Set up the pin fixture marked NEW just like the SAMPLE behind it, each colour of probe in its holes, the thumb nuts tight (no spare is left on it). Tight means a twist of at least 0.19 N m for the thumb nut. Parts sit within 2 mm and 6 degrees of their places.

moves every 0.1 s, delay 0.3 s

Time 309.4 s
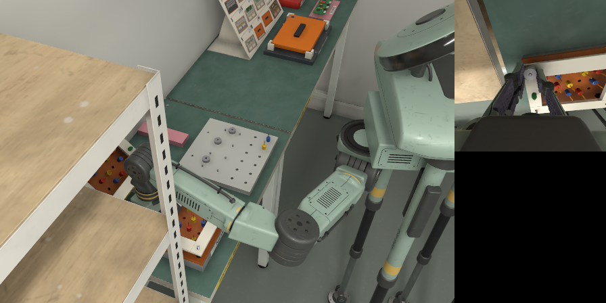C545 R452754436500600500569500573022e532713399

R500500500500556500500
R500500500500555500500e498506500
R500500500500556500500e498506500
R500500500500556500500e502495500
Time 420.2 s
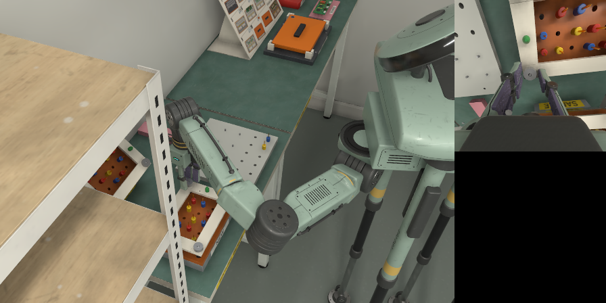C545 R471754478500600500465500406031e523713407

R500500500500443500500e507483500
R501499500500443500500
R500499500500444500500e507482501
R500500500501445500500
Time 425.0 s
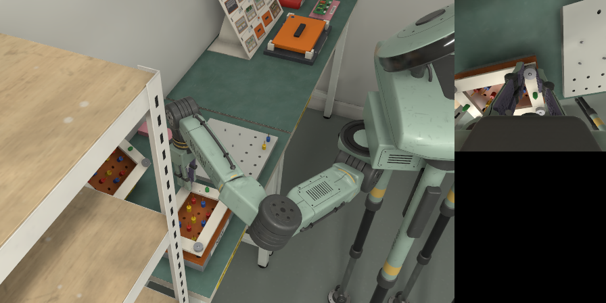C545 R471754479500600500575500566022e524709407

R500501500500557500500e499504500
R500501500500556500500e500500500
R500501500500556500500e501498499
R500501500500556500500e499505499
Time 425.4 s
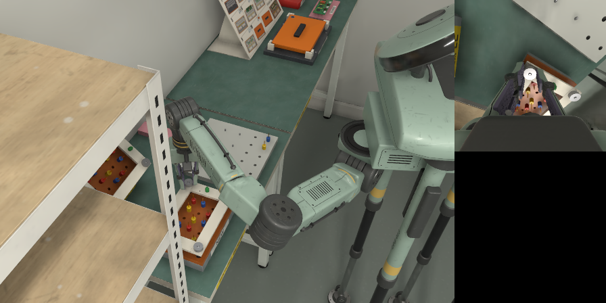C545 R471754478500600500600500491022e524711407

R500501500500555500500e501498500
R500501500500557500500e501498500
R500501500500557500500e498506500
R500501500500557500500e500500500
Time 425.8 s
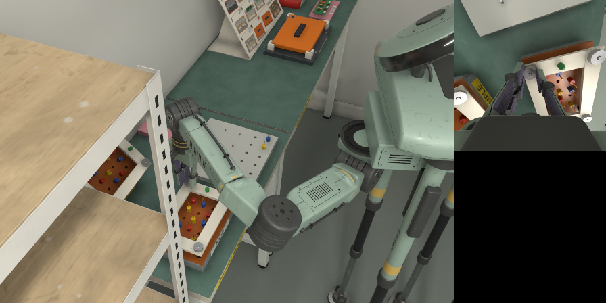C545 R471754478500600500564500423022e524710407

R500501500500557500500e501498500
R500501500500557500500e498506500
R500501500500552500510e496512500
R500501500500536500500
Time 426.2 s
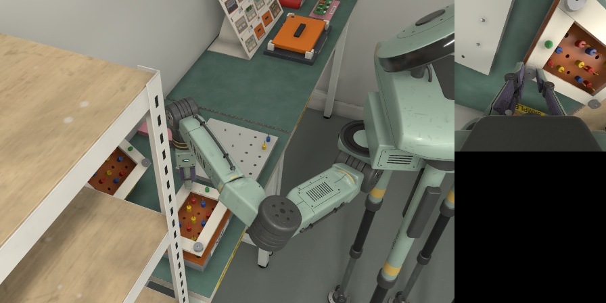C545 R471754478500600500487500401022e524710407

R500501500500514500500
R500500500500484500500
R500499500500460500500e503490500
R501499500500448500500e505485500
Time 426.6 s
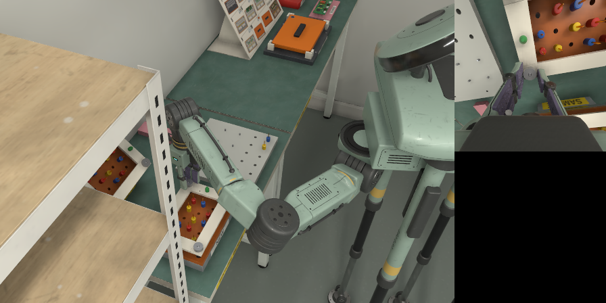C545 R471754478500600500440500420032e523713407

R501499500500445500500e506483500
R500500500500446500500
R500500500500446500500e506484501
R500500500501446500500
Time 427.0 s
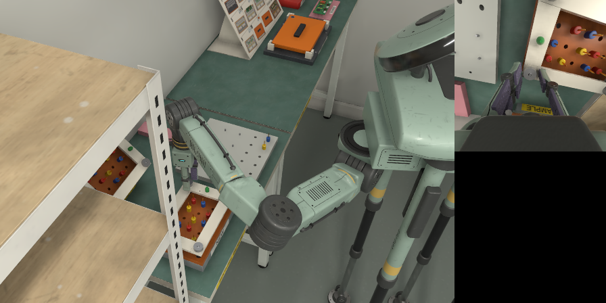C545 R471754478500600500502500400032e524708407

R500500500500446500500e507481502
R500500500500446500500
R500500500500446500500e501497500
R500500500500446500500
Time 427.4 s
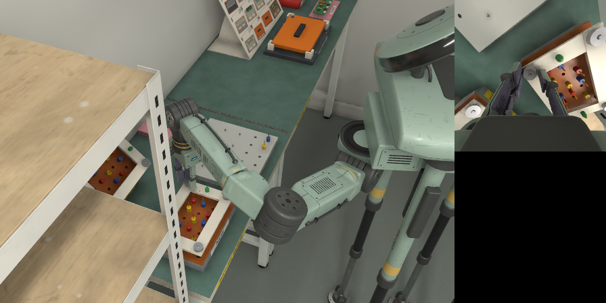C545 R471754478500600500571500430032e527702408

R500500501500445500500e499502500
R500499501500446500500
R500500500500446500500e501499500
R500500499500446500500e499504499
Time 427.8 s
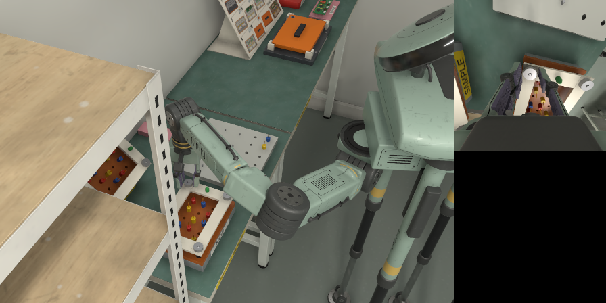C545 R471754479500600500600500500032e527700408

R500500500500447500500
R500500501500446500500e498505499
R500500500500446500500
R500500500501446500500
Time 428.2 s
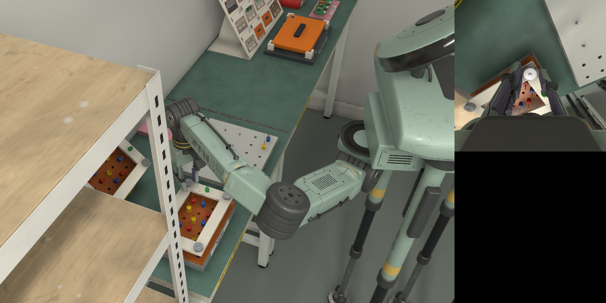C545 R471754479500600500571500570032e527701408

R500500500500447500500e500499500
R500500500500446500500
R499501500500446500500e498505500
R500500500500446500500
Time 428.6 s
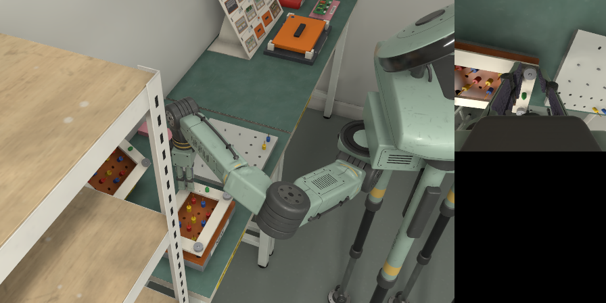C545 R471754479500600500502500600032e527700408

R500500500500446500500e501498500
R500499500500446500500e500500500
R500500500500446500500
R499500500500445500500e500500500
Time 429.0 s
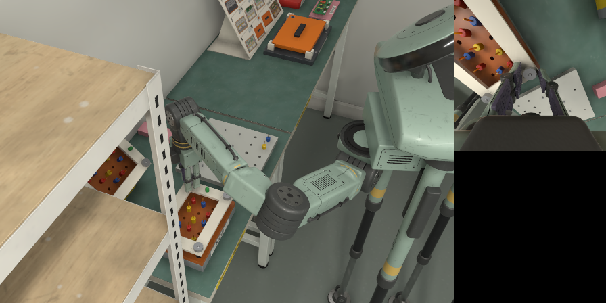C545 R471754479500600500432500573032e527700408

R499500499500449500483e500501499
R500500500501465500500
R500500500500484500500
hold
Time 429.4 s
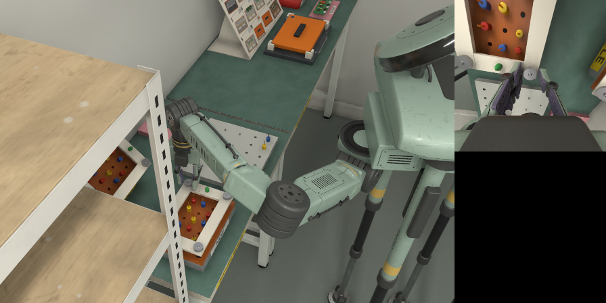C545 R471754479500600500400500505031e527700408

hold
hold
R500500500500522500500
R500500500500544500490
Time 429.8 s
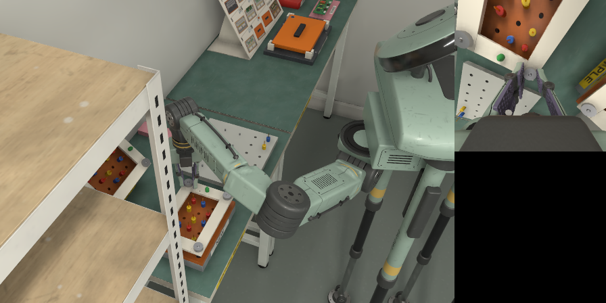C545 R471754478500600500400500490023e527700408

R500500501501556500500e494518497
R500500501501555500500
R500500501500556500500
R500500501500556500500e495516499
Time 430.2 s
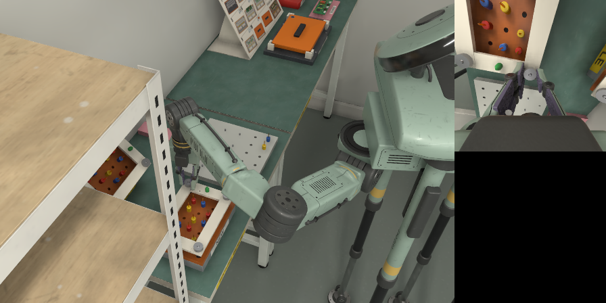C545 R471754478500600500408500539022e526705408

R500500500500555500500e497509500
R500500500500556500500e501497500
R501500500500555500500e501500499
R501500500500556500500e500503499
